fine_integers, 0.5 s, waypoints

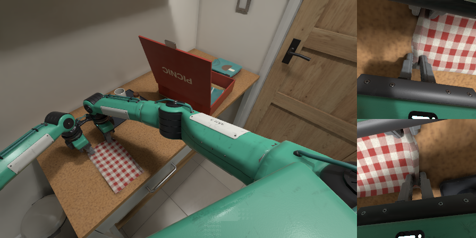R 691 92 14, -11 9 -99, 93 35 -7, 16. L 658 173 14, -3 -14 -99, -93 -35 8, 16. Base. Head -24 48. Camera 128 -30 682, 61 -27 -75, -41 -91 0
69107,9154,1422,-17129,-24609,-219,1580,65841,17308,1434,24775,-17102,788,1596,0,0,0,-4179,8395

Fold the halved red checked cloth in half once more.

68403,8858,1014,-17027,-24399,304,746,65251,17134,1041,24506,-16861,403,644,-6,-4,-4,-4174,8415
